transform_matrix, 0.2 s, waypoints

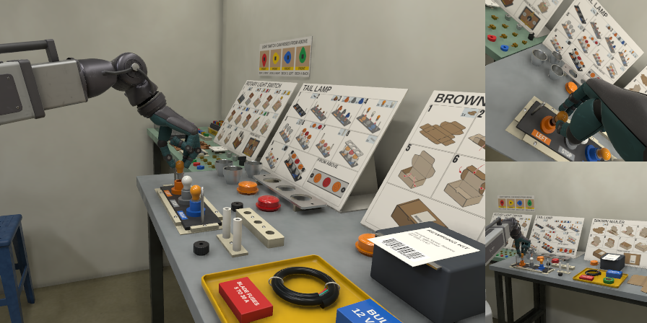R 574 372 83, 1 1 -100, 96 29 1, 15, tips 15 31 122, 24 60 122, 7 61 122, -8 28 64, -17 31 56. Base. Camera 638 -459 282, 10 97 -23, 100 -9 3
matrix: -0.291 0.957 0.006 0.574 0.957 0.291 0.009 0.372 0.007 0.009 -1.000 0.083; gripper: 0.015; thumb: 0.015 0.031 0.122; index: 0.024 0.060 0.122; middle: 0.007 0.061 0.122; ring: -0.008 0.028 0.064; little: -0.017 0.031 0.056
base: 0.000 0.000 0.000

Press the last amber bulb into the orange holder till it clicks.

matrix: -0.291 0.957 0.006 0.573 0.957 0.291 0.010 0.371 0.007 0.009 -1.000 0.082; gripper: 0.000; thumb: 0.016 0.042 0.118; index: 0.023 0.056 0.121; middle: 0.006 0.055 0.120; ring: -0.008 0.028 0.063; little: -0.016 0.031 0.057
